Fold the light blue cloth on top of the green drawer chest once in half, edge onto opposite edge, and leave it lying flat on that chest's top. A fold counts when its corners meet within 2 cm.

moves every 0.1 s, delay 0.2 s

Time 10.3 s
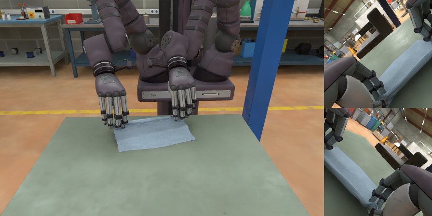C527 R469589394507596474543473414000t517531640i522546642m504545641r487543636l473545621e440479494 L513589405507596473495527596000t517467639i522453641m504455640r487458636l472455621e557474487

hold
L501499501
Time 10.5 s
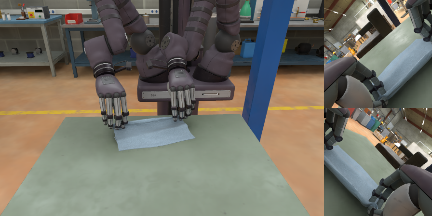C527 R469590395507596474543473414000t517531640i522546642m504545641r487543636l473545621e439479494 L513590406507596473495527596000t517467639i522453641m504455640r487458636l472455621e557474487

hold
R501497500 L501497500
R502486496 L502486496501500500500
R504472490501500501500 L504472491502500500500e512492512
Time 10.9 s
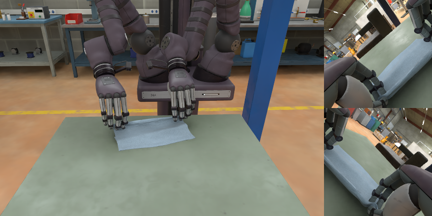C527 R469590395507596474543473414000t517531640i522546642m504545641r487543636l473545621e439479494 L513590406507596473495527596000t517467639i522453641m504455640r487458636l472455621e557474487

R506456483502500501500 L506457484503500501500e519490516
R508447478503500501500 L508448478503501501500e522490516
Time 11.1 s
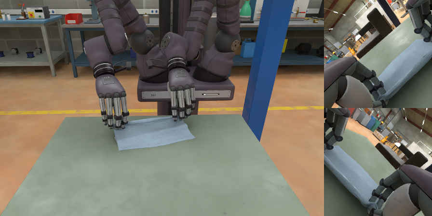C527 R469588394507596474543473414000t517531640i522546642m504545641r487543636l473545621e441478496 L513588405507596474495527596000t517467639i522453641m504455640r487458636l472455621e559473488

R508442473503500501500 L509443473503501501500
R509442469503500501500 L510442468
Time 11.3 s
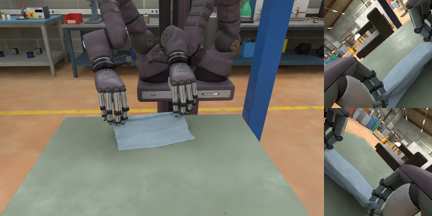C527 R470581391507597475543475413000t517531640i522546642m504545641r487543636l473545621e443476498 L514581402507597476494525597000t517467639i522453641m504455640r487458636l472455621e563472491

R511445463503500501500e499503489 L511446464502500501500
R512452460 L513452460502500501500
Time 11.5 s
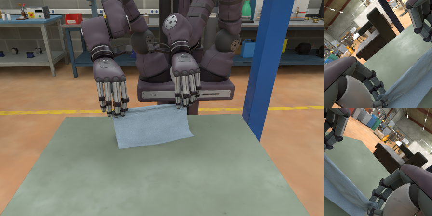C527 R472571386506597477543477413000t517531640i522546642m504545641r487543636l473545621e444476498 L515571398506597477495523597000t517467639i522453641m504455640r487458636l472455621e566470493

R512464457 L513463458502500500500
R513474457 L513474457
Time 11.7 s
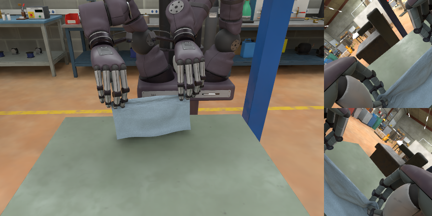C527 R473562380506598479544479413000t517531640i522546642m504545641r487543636l473545621e443477495 L517562391505598479495522597000t517467639i522453641m504455640r487458636l472455621e568470492

R513485458500500500500 L513485458
R513493459 L513493458
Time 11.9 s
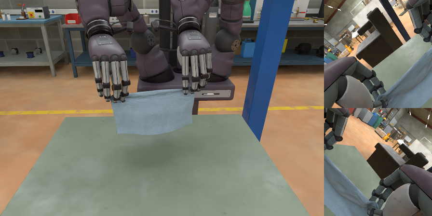C527 R475557374506598480544479412000t517531640i522546642m504545641r487543636l473545621e443478493 L518557385505598480495520598000t517467639i522453641m504455640r487458636l472455621e568471491

R512498459 L513497459
R512499459 L513499459
